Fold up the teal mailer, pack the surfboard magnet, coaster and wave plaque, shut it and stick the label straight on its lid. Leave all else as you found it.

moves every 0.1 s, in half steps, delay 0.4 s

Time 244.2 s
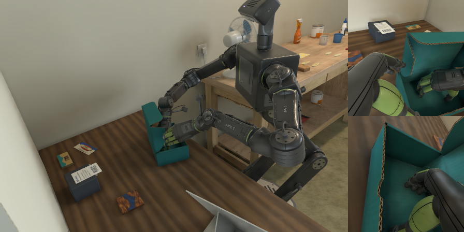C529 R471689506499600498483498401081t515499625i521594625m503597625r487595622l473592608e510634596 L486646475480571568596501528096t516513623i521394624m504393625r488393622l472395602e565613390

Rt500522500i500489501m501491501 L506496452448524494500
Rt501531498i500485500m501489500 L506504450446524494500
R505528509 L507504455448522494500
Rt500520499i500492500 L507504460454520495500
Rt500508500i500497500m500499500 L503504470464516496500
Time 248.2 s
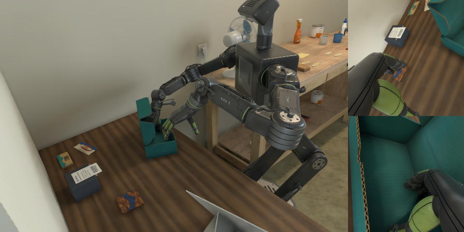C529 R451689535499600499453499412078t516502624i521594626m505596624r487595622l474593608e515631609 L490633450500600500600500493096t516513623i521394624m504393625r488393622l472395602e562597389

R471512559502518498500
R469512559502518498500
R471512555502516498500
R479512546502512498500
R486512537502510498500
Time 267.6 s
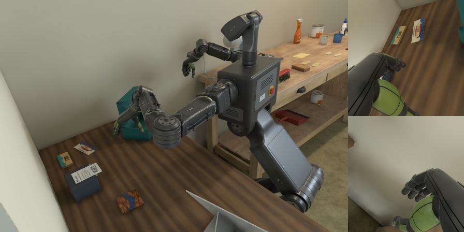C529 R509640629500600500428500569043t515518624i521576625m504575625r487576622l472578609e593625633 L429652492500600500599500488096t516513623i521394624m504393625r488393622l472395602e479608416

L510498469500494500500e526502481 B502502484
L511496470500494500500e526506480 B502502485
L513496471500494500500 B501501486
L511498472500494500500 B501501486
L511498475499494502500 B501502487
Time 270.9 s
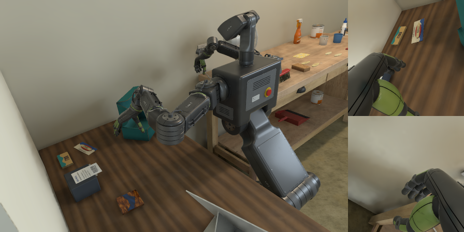C529 R527640639500600500441500581043t515518624i521575625m504575625r487576622l472578609e611624629 L429652492500600500599500488096t516513623i521394624m504393625r488393622l472395602e482606417

hold
hold
hold
hold
hold
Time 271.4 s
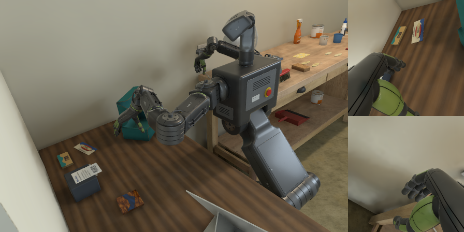C529 R527640639500600500441500581043t515518624i521576625m504575625r487576622l472578609e611624629 L429652492500600500599500488096t516513623i521394624m504393625r488393622l472395602e482606417

L459516516502502499500
L415534532504506499500
L396542537504508499500
L394542538502508501500
L396540537502506501500
L400540536504506501500
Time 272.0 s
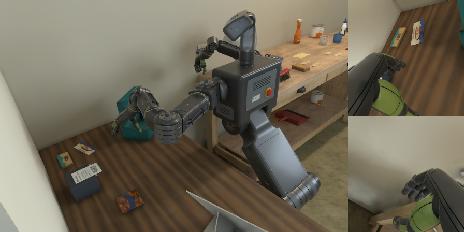C529 R527640639500600500441500581043t515518624i521576625m504575625r487576622l472578609e611624629 L420656496501600502599499485096t516513623i521394624m504393625r488393622l472395602e476606421

L398540537504508501500
L398540537505508503500
L396540537505506503500
L398540537504506501500
L410536533502506501500
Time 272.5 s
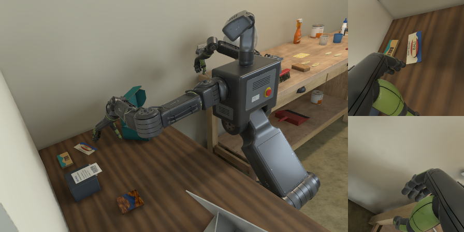C529 R527640639500600500441500581043t515518624i521575625m504575625r487576622l472578609e611624629 L395666505502600504598499479096t516513623i521394624m504393625r488393622l472395602e462608432

L423528527503504503500
L443518519503504503500
L464510511
L483504505e493502525
hold
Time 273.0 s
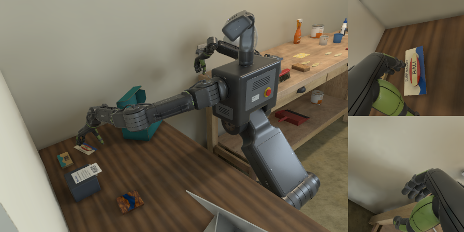C529 R527640639500600500441500581043t515518624i521575625m504575625r487576622l472578609e611624629 L366678515504600508596499473096t516513623i521394624m504393625r488393622l472395602e447615457

hold
L502496499
hold
hold
Lt517491502i500493497m500497500r500499499
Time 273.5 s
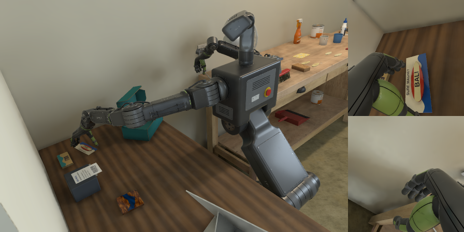C529 R527640639500600500441500581043t515518624i521576625m504575625r487576622l472578609e611624629 L361680517503600508596500472096t516513623i521394624m504393625r488393622l472395602e445616463

Lt547461497i502482491m500488498r499492497l499498499
Lt559431480i504470480m500468489r498484494l496496498
Lt538412460i505470477m500466486r496471484l492489492
Lt496418454m500471482r496476485l490484485
Lt477448469i502491491m500485488r497484488l493488488
Li501497496m500491491r498491492
Li500497496r499493493l498496496
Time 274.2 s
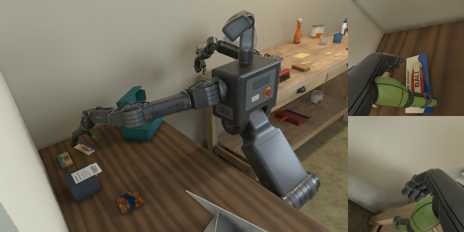C529 R527640639500600500441500581043t515518624i521576625m504575625r487576622l472578609e611624629 L361680517503600508596500472078t573464614i524372612m504370619r486381618l469393601e445616463

L504500499t496498500
L506514500i500497496r500499498
L509532502r500500499l499498497
L511540501
L509538502t500500499
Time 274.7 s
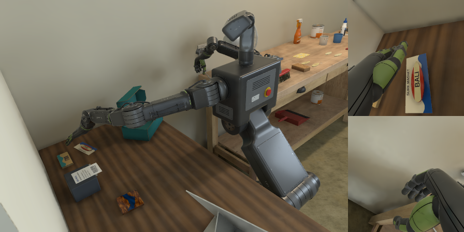C529 R527640639500600500441500581043t515518624i521575625m504575625r487576622l472578609e611624629 L361680517503600508596500472029t557397574i526360601m504347603r482357600l461381590e445616463

L508528500t501500499
L508518500t500500499
L504508499
hold
hold
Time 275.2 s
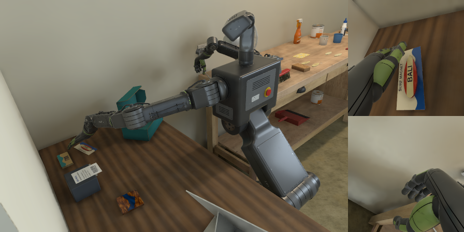C529 R527640639500600500441500581043t515518624i521576625m504575625r487576622l472578609e611624629 L362689518503600508596500472028t555396575i526359601m504347602r482356598l460377585e445619464

hold
hold
hold
L505494503
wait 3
L504498499
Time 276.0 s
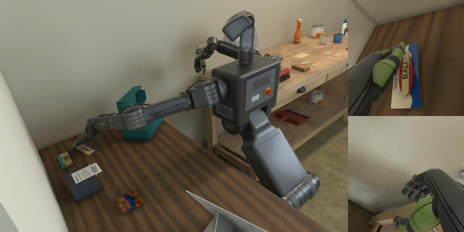C529 R527640639500600500441500581043t515518624i521575625m504575625r487576622l472578609e611624629 L363692517503600508596500472028t555396574i526359601m504347602r482356597l460377585e445620465

L504502499
L504506499
L504508499
L504506499
L504506499
L502506499
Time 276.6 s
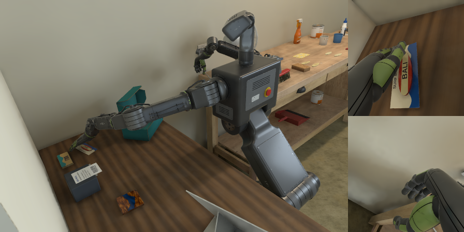C529 R527640639500600500441500581043t515518624i521575625m504575625r487576622l472578609e611624629 L363692518503600508596500472028t555396574i526359601m504347602r482356597l460377585e445620464

L502506499
L504506499i501498497
L502496499
L502494499i501498497
Li500497496
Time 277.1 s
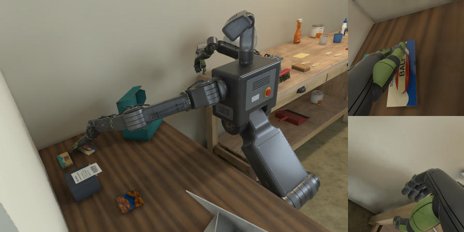C529 R527640639500600500441500581043t515518624i521576625m504575625r487576622l472578609e611624629 L363695518503600508596500472028t555396574i526359600m504347602r482356597l460377585e445621465

hold
Li500497495
Li500497495
L504496501i500496494
L509498502i500497495
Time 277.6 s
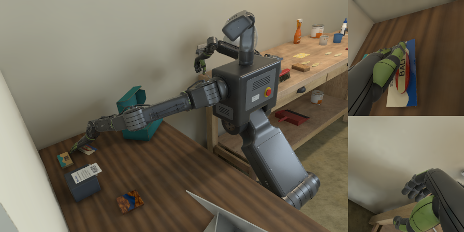C529 R527640639500600500441500581043t515518624i521575625m504575625r487576622l472578609e611624629 L363695518502600509596500472029t555396574i527358600m504346601r482355597l460377585e445621465

L514500504500502500500i500498497m500501501
L516502506500506500500
L521502508500510500500
L528500508500514500500i501499498
L534498509499518498500m501502503
L536498508499520498500
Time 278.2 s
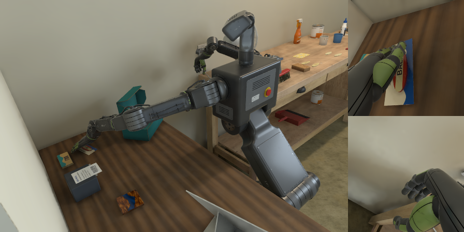C529 R527640639500600500441500581043t515518624i521576625m504575625r487576622l472578609e611624629 L365695518502600508596500471029t555396574i526357598m504346601r482355597l460377585e445621464

L537500504499518498500i501498497
L538500501499518498500
L539500499499520498500m501503503
L541500496499520498500i501498496
L539500492499518498500i501498496m501502502
